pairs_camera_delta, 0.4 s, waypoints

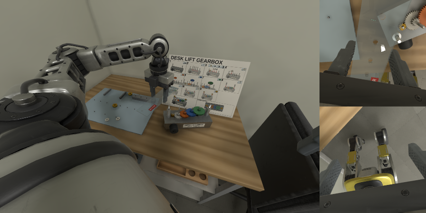R 254 85 120, 0 73 68, 71 48 -52, 110. L -3 -43 487, 0 73 68, 82 39 -42, 55. Base. Head 45 43. Camera 467, 0 -73 -68

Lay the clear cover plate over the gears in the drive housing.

R: position x=+0 y=+0 z=+0 | L: position x=+67 y=+3 z=-4 rotation rx=-0.1 ry=+20.4 rz=+18.6 grip=-10 | base forward=+0 left=+0 turn_left=+0.0 | head pan=-0.1 tilt=+0.0
